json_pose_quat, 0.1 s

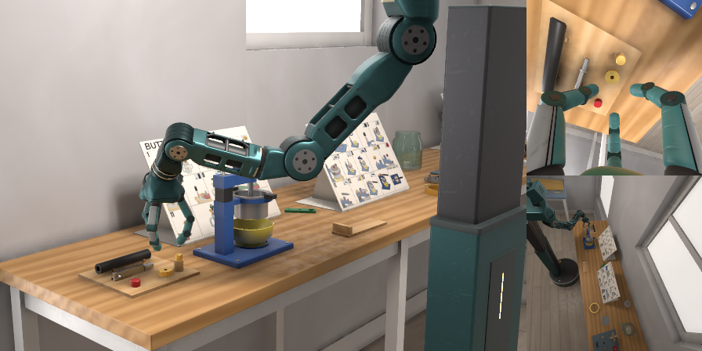R 445 390 99, 0 -1 -100, -100 4 0, 54, tips 0 -35 152, 31 18 152, -31 18 152. Base. Camera -743 1314 567, 67 -71 -21, -72 -69 0
{"arm": {"position": [0.445, 0.390, 0.099], "rotation": [0.004, 0.694, -0.720, 0.002], "gripper": 0.054, "thumb": [0.000, -0.035, 0.152], "index": [0.031, 0.018, 0.152], "middle": [-0.031, 0.018, 0.152]}, "base": [0.000, 0.000, 0.000]}

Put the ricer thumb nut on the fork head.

{"arm": {"position": [0.451, 0.384, 0.071], "rotation": [-0.001, 0.688, -0.725, -0.001], "gripper": 0.055, "thumb": [0.000, -0.036, 0.152], "middle": [-0.031, 0.017, 0.152]}}
